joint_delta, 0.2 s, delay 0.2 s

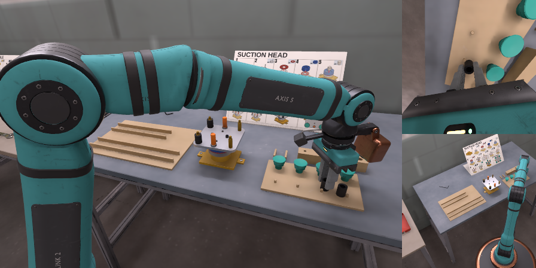R joints 36 12 97 0 71 11, 631 -411 856, 0 0 -100, 73 69 0, 21. Camera 60 -453 1315, 68 53 -51, 58 -81 -8

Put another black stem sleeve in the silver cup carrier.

R498493479500528503479
